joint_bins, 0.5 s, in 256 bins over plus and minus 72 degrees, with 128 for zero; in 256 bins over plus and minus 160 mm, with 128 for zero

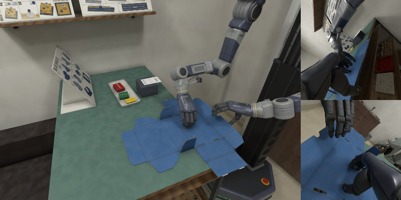R joints -4 22 -4 73 38 -86 -77, 462 -46 817, 1 0 -100, 8 100 0, 54, tips 15 12 124, 21 81 125, 3 81 125, -12 82 122, -28 84 109. L joints -3 -31 -3 109 66 -41 -95, 335 38 853, 46 -27 -85, -43 76 -48, 65, tips 17 -5 124, 21 -84 125, 4 -85 126, -12 -85 122, -27 -87 109. Torso joints 644. Base. Camera 859 483 1387, -29 -77 -57, -93 37 -2

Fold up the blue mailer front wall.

128 128 128 128 128 128 128 142 128 129 128 128 129 127 129 128 128 128 128 128 128 128 128 145 158 98 131 48 101 230 123 126 125 128 128 128 128 128 128 128 128 128 128 128 128 128 128 128 128 128
